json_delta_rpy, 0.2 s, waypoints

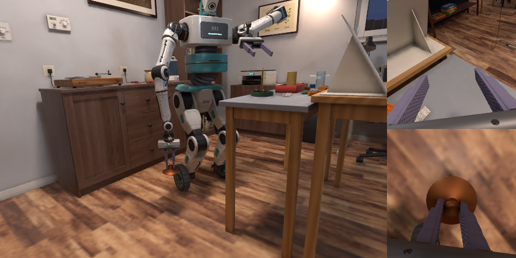R 191 -369 321, 0 0 -100, -42 -91 0, 29. L 524 31 961, 85 -23 -47, -26 -96 0, 86. Base. Camera 1404 -845 872, -86 46 -24, 48 88 -3

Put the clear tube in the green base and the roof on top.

{"right": {"position": {"x": 0.0, "y": -0.1, "z": 0.1}, "rotation": {"roll": -0.1, "pitch": 0.0, "yaw": 0.0}, "grip": 0.15}, "left": {"position": {"x": 0.0, "y": 0.0, "z": 0.1}, "rotation": {"roll": 0.1, "pitch": 0.0, "yaw": 0.1}}, "base": {"forward": 0.0, "left": 0.0, "turn_left": 6.9}}
